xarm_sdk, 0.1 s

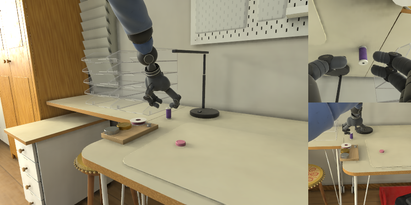R 954 -462 814, 53 7 -84, -7 100 4, 47, tips 0 -36 159, 15 34 160, -15 34 160. Camera 241 -961 1011, 77 61 -20, 62 -79 -3
arm.set_servo_cartesian([953.6, -462.1, 813.9, 177.0, 32.2, -177.6])
arm.set_gripper_position(264)
arm.move_thumb(0.0, -35.7, 158.6)
arm.move_index(15.2, 34.3, 160.4)
arm.move_middle(-15.2, 34.1, 160.3)

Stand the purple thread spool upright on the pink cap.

arm.set_servo_cartesian([977.2, -452.2, 810.8, 177.0, 33.0, -177.6])
arm.move_thumb(0.0, -35.1, 158.4)
arm.move_index(15.2, 34.3, 160.3)
